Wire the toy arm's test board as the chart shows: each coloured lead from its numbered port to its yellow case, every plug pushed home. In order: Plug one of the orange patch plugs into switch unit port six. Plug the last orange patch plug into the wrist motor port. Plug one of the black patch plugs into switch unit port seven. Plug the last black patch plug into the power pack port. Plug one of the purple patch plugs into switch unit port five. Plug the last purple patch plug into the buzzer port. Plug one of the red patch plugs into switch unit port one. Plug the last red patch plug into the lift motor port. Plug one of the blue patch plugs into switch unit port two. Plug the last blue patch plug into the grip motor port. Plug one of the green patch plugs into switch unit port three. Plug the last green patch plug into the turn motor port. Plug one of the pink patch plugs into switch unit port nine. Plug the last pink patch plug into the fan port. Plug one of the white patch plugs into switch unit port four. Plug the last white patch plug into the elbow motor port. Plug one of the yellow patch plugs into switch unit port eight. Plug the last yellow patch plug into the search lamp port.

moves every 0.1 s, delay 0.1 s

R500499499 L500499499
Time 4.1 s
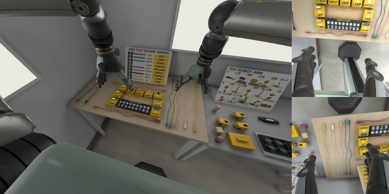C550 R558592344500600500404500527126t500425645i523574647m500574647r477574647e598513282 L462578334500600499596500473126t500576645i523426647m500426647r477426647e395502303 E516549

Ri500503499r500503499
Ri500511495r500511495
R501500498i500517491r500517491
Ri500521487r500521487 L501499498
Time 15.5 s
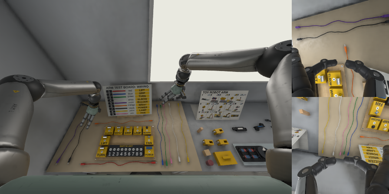C549 R550640365500600501403500474015t500481629i523602629m500514630r477602629e592535311 L391678346461592488517519597016t500520629i523399630m500486630r477399630e392560307 E500549

L497537502506487506500t500498500m500498501e521541504
Rt500501500 L498536500504490505500t500498500
L500534499503492504500
L501528499503496503500
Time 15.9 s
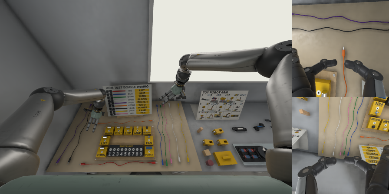C549 R550640365500600500403500474016t500482629i523603629m500516630r477603629e592535311 L389694348456589487498514599016t500518629i523397629m500485630r477397629e401575309 E500549

L501523499502498501500e515526497
L500512499e508518496
hold
hold
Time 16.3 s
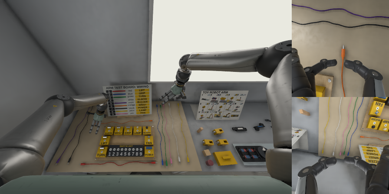C549 R550640365500600500403500474016t500482629i523603629m500516630r477603629e591535311 L389702348455588487494512599015t500518629i523397629m500485631r477397629e407585308 E500549

hold
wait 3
R500498498 L500498498
L500498497
hold
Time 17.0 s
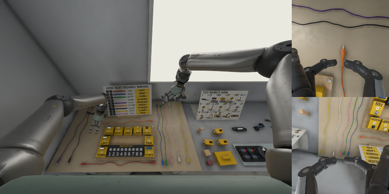C549 R550640365500600500403500474016t500482629i523603629m500516630r477603629e591535311 L389702348455589487495512599015t500518629i523397629m500485631r477397629e406585308 E500549

hold
hold
L501509500500499500500
L502519501
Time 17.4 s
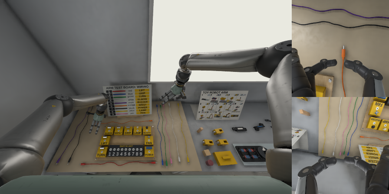C549 R550640365500600500403500474016t500482629i523603629m500516630r477603629e592535311 L389702348455589487494512599015t500518629i523397629m500485631r477397629e406585308 E500549

L502521501499499500500
L501517501
L501512499
L501509498
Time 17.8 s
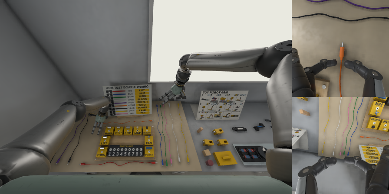C549 R550640365500600500403500474016t500482629i523603629m500516630r477603629e591535311 L390711348456588485493513599015t500518629i523397629m500485631r477397629e416594307 E500549

R500499498
L501502497
hold
Lt500502503
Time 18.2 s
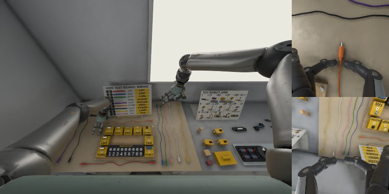C549 R550640365500600501403500474016t500482629i523603629m500516630r477603629e591535312 L390713349456588486493512599014t500516627i523397629m500485631r477397629e419596307 E500549

hold
hold
L501499495t500500502m500504500
L501498495t500497502m500505500
Lm500505500
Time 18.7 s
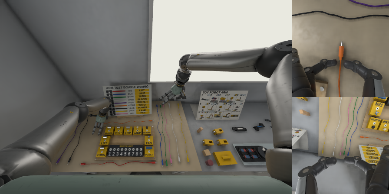C549 R550640365500600500403500474016t500482629i523603629m500516630r477603629e591535311 L390712349456589486493512599012t500516628i523397629m500486631r477397629e418596307 E500549

Lt500496501m500505500
L501500496t500497501m500505500
Lt500497501m500505500
Lt500497501m500505500
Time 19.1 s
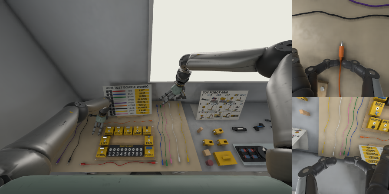C549 R550640365500600500403500474016t500482629i523603629m500516630r477603629e591535311 L390712349456588486493512599002t500512629i523397629m500492631r477397629e418596307 E500549

L500499496t500496500m500504500
L500496496t500498499i500501501m500506497r500501501
L501491496t500491494i500505504m500516489r500505504
L503482498t500486490i500506505m500523482r500506505
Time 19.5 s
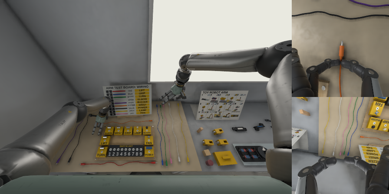C549 R550640365500600500403500474016t500482629i523603629m500516630r477603629e591535311 L390711348456588486493513599000t500510630i523398629m500493632r477398629e417595307 E500549

L505474499t500489493i500506505m500519487r500506505
L509470499t500492495i500506505m500514491r500506505
L513471499i500506505r500506505
L511478499t500492494i500507505m500514490r500507505
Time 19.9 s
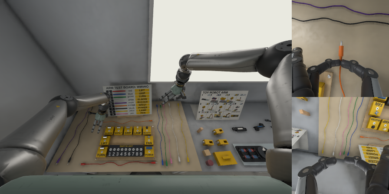C549 R550640365500600500403500474016t500482629i523603629m500516630r477603629e592535311 L393701349456589486493512599000t500510629i523405635m500495631r477405635e410586308 E500549

L507485499t500492495i500507505m500513491r500507505
Li500504503r500504503
L501497499i500504502r500504502
Li500501500r500501500
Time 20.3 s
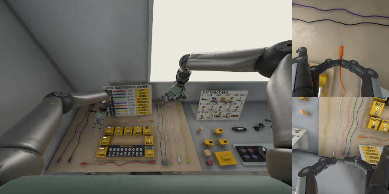C549 R550640365500600500403500474016t500482629i523603629m500516630r477603629e591535311 L396696349456588486493512599000t500510629i523411640m500495631r477411640e407582309 E500549

hold
Li500493495r500493495
Li500487490r500487490
Li500487490r500487490
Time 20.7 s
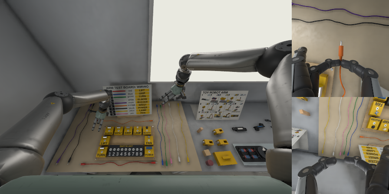C549 R550640365500600500403500474016t500482629i523603629m500516630r477603629e592535311 L396696349456588486493513599000t500510629i523410639m500495631r477410639e407582309 E500549

Li500489491r500489491
hold
hold
hold
hold
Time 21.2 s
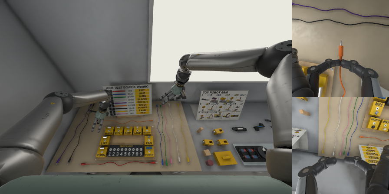C549 R550640365500600500403500474016t500482629i523603629m500516630r477603629e592535311 L396696349456588485493513599000t500510629i523397628m500495631r477397628e407582309 E500549

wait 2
L491481499505497500500
L482462501510494499500
L473449502514491498500
R499499497500500500500 L471445501516489497500
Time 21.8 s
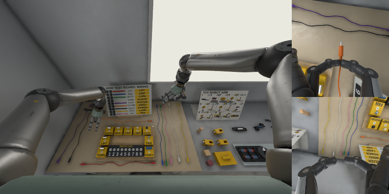C549 R550640365500600500403500474016t500482629i523603629m500516630r477603629e591535311 L391686349457590492487503599000t500510629i523397628m500495631r477397628e397575307 E500549

R500499498 L470442502518488496500
L471441502518489496500
L471442502517489496500
L471442503516488495500
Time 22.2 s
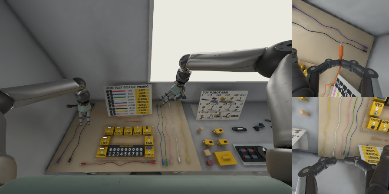C549 R550640365500600500403500474016t500482629i523603629m500516630r477603629e592535311 L378661351462592509471479593000t500510629i523397628m500495631r477397628e375560292 E500549

L471443503516488494500
L471442502516489494500
L471442502516489493500
L472444502516489493500
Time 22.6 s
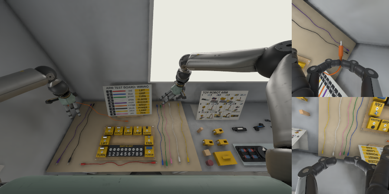C549 R550640365500600500403500474016t500482629i523603629m500516630r477603629e592535311 L366637353467591525453461579000t500510629i523397628m500495631r477397628e361552273 E500549

L475450502513491494500
L483462500510493495500
L503489492506496495500
L523517483502498495500
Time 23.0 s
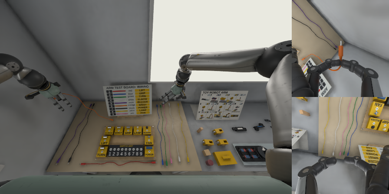C549 R550640365500600500403500474016t500482629i523603629m500516630r477603629e592535312 L357618354472588538440453564000t500510629i523397628m500495631r477397628e356550259 E500549

L536534477501499493500
L540539473501500491500
L541540471501500491500
L541541470501500491500
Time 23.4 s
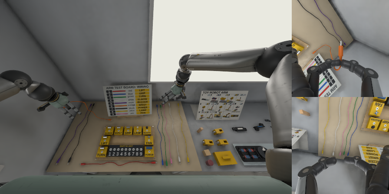C549 R550640365500600500403500474016t500482629i523603629m500516630r477603629e592535311 L372633344481590538434459563000t500510629i523397628m500495631r477397628e354553252 E500549

L541540472501500490500
L541541472501500490500
L543541472501500490500
L542540472500500490500
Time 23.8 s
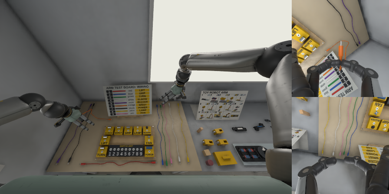C549 R550640365500600500403500474016t500482629i523603629m500516630r477603629e592535312 L390651333493592540428468562000t500510629i523397628m500495631r477397628e353557248 E500549

L543539472500500490500
L546536472501500491500e503508513
L550529473501500491500
L553521475501500490500
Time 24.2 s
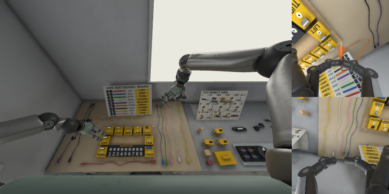C549 R550640366500600500403500474016t500482629i523603629m500516630r477603629e592535312 L409667321505591540424478561000t500509629i523397628m500495631r477397628e354560250 E500549

L557515474500499490500
L559509476500499490500
L560505478501500490500
L561504478501500491500e514520531
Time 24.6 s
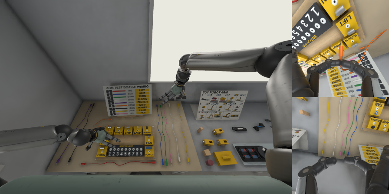C549 R550640365500600500403500474016t500482629i523603629m500516630r477603629e592535312 L434673311518590540421489560000t500509629i523397628m500495631r477397628e356566259 E500549

L560503479500500491500
L561505479500500491500
L557514479500500492500
L550524481500500493500
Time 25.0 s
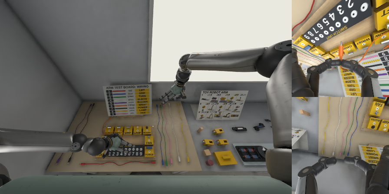C549 R550640365500600500403500474016t500482629i523603629m500516630r477603629e591535312 L460675302529587541419499559000t500509629i523397628m500495631r477397628e364577272 E500549

L530533488500500495500e525533514
L510536496e517523507
L501525499501501499500e509512503
Le502504500
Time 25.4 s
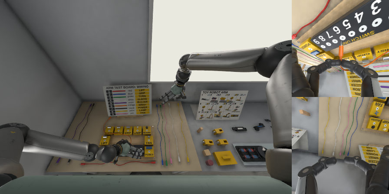C549 R550640365500600500403500474016t500482629i523603629m500516630r477603629e591535312 L471689299534585540419504559000t500509629i523397628m500495631r477397628e374591279 E500549

hold
hold
hold
hold
hold
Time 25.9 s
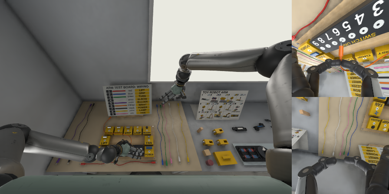C549 R550640365500600500403500474016t500482629i523603629m500516630r477603629e591535312 L471690299534585541420504560000t500509629i523397628m500495631r477397628e375592278 E500549

L500500499
L500501499
hold
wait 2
L499501500
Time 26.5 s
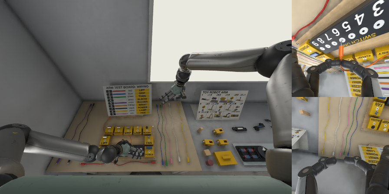C549 R550640365500600500403500474016t500482629i523603629m500516630r477603629e591535312 L471690299534585541420504560000t500509629i523397628m500495631r477397628e375593278 E500549

L499503502500501500500
L500505503
L503505504
L504506504
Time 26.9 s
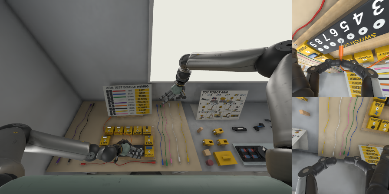C549 R550640365500600500403500474016t500482629i523603629m500516630r477603629e591535312 L470692300535585540420504560000t500509629i523397628m500495631r477397628e375593279 E500549

L504506503
L501503499
L498500496
L496498493
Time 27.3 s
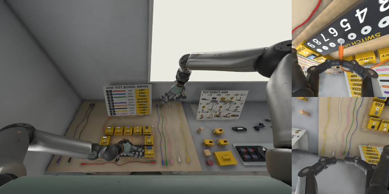C549 R550640365500600500403500474016t500482629i523603629m500516630r477603629e591535311 L471694301535585540420504560000t500509629i523397628m500495631r477397628e377594280 E500549

L495497491
L494498489501500499500
L494500489502500498500
L495502492502500499500
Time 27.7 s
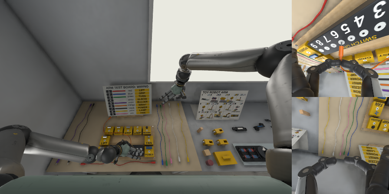C549 R550640365500600500403500474016t500482629i523603629m500516630r477603629e591535312 L470692298536584541420505560000t500509629i523397628m500495631r477397628e375593278 E500549

hold
L499503497
hold
hold
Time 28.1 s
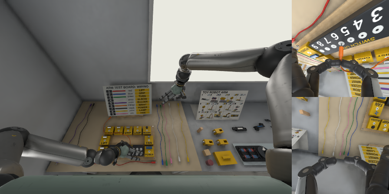C549 R550640366500600500403500474016t500482629i523603629m500516630r477603629e591535312 L469692297536583543420504560000t500509629i523397628m500495631r477397628e374594276 E500549

hold
L497503493503500498500e496508484
L495504489506500496500e494513474
L493508489505500498500e497511481
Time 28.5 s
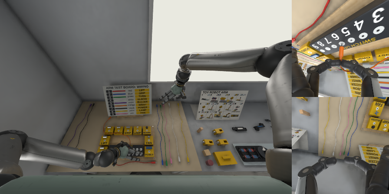C549 R550640365500600500403500474016t500482629i523603629m500516630r477603629e591535311 L469692296538581545420504560000t500509629i523397628m500495631r477397628e373595273 E500549

L495510494
L498510498
L499511499
L500510500
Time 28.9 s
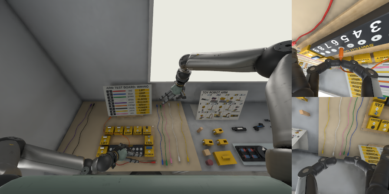C549 R550640366500600500403500474016t500482629i523603629m500516630r477603629e591535312 L467695295539579547420503560000t500509628i523397628m500494631r477397628e372598269 E500549

L499509499
L499509499
L499508500
hold
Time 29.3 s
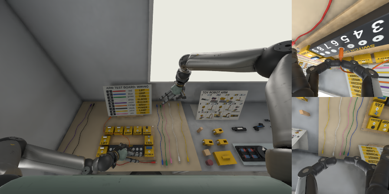C549 R550640366500600500403500474016t500482629i523603629m500516630r477603629e591536313 L468695295539579548420503560000t500509627i523397628m500494629r477397628e373599269 E500549

hold
hold
L499504499t500503502i500501501m500497501r500501501
L500500499t500507502m500491501
L500499499t500511502m500487501
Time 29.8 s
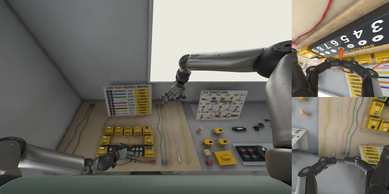C549 R550640366500600500403500474016t500482629i523603629m500516630r477603629e591535312 L467695295539579547420503560000t500510628i523397628m500493630r477397628e372598269 E500549

Lm500486501
L500497498t500505500m500495500
L501494498500500500500t500501499m500501500
L501487499496500503500
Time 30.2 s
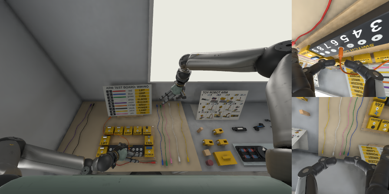C549 R550640365500600500403500474016t500482629i523603629m500516630r477603629e591535312 L467694295539579547420503560020t500519629i523398629m500481630r477398629e372598268 E500549

L502480500492501507500t500499500e498480519
L502476501491501508500e500477525
L501475502491502509500
L498477504492505510500
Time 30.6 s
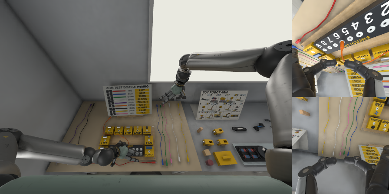C549 R550640366500600500403500474016t500482629i523603629m500516630r477603629e591535312 L468686295532587538421503561016t500518629i523398629m500484630r477398629e371591274 E500549

L495480506494507511500
L493481507494508511500
L493482508494509512500
L493482509494509512500
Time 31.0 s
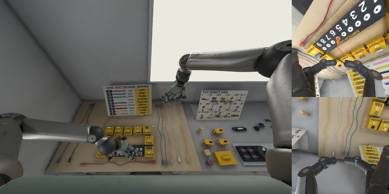C549 R550640365500600500403500474016t500482629i523603629m500516630r477603629e591535312 L466677297522594527428497570016t500518629i523398629m500484630r477398629e375584285 E500549

L485485516497515513500
L476489525500524514500
L471495529503529513500
L470499529505529511500e487482494
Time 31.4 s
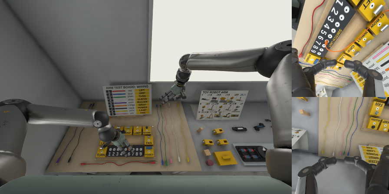C549 R550640365500600500403500474016t500482629i523603629m500516630r477603629e591535311 L458672305511597520452487587016t500518629i523398629m500484630r477398629e380576294 E500549

L470501529506529510500
L471501529507529510500
L470502529506530511500
L471502530506529511500
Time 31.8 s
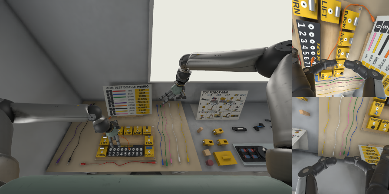C549 R550640365500600500403500474016t500482629i523603629m500516630r477603629e592535311 L445673318506597525496475597016t500518629i523398629m500484630r477398629e375570290 E500549

L471501530506529511500
L471501528505530512500
L471501529505529512500e494490496
L471502529505529512500e497490498
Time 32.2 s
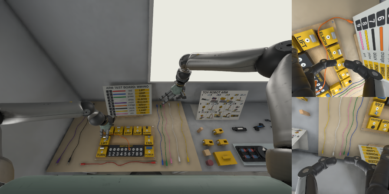C549 R550640365500600500403500474016t500482629i523603629m500516630r477603629e592535311 L432674332503595531542471586016t500518629i523398629m500484630r477398629e370566286 E500549

L470501530505529513500
L471501530504529514500
L472503529504529514500
L472506529504529514500
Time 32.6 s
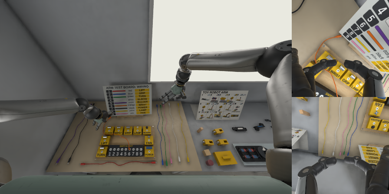C549 R550640365500600500403500474016t500482629i523603629m500516630r477603629e592535311 L419675345499593536579478558016t500518629i523398629m500484630r477398629e369563285 E500549

L474512526503528515500
L477520523503528515500
L484531516503528515500e510520508
L491541509503527516500e513528509
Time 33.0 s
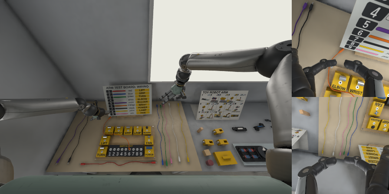C549 R550640365500600500403500474016t500482629i523603629m500516630r477603629e592535311 L408683357496591541598496519016t500518629i523398629m500484630r477398629e371563287 E500549

L496544502502521512500
L500541499502513507500
L502527497501506504500
L502510497
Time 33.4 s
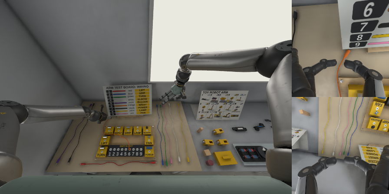C549 R550640365500600500403500474016t500482629i523603629m500516630r477603629e592535311 L406701358494589545599511492016t500518629i523398629m500484630r477398629e377574291 E500549

hold
hold
L501499499
hold
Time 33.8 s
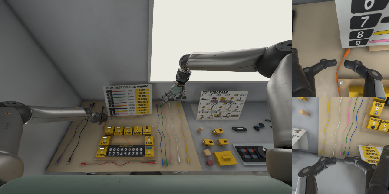C549 R550640365500600500403500474016t500482629i523603629m500516630r477603629e592535311 L407702358494589545599511492016t500518629i523398629m500484630r477398629e378576292 E500549

hold
hold
hold
L501498499
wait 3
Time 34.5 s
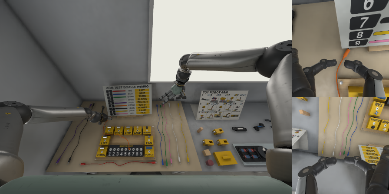C549 R550640365500600500403500474016t500482629i523603629m500516630r477603629e592535311 L407702358494589545599511492016t500518629i523398629m500484630r477398629e378576292 E500549

L501509500501499500500
L502519500501498500500
L503521500
L502516501501499501500
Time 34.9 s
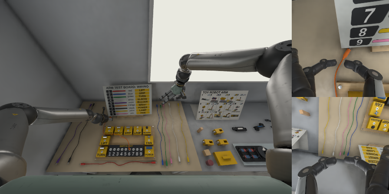C549 R550640365500600500403500474016t500482629i523603629m500516630r477603629e592535311 L407707358493589545599511493016t500518629i523398629m500484630r477398629e380579293 E500549

L501513499
L501510498
L500504499
hold
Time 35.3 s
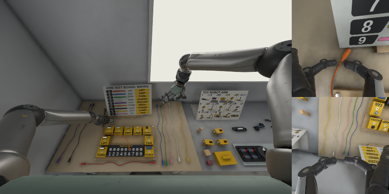C549 R550640365500600500403500474016t500482629i523603629m500516630r477603629e591535311 L407712359492588546599512494015t500517627i523398629m500484630r477398629e383584294 E500549

Lt500501502
hold
Lt500502503
hold
Lt500501502m500501500
L498500498t500497501m500505500
L498498498
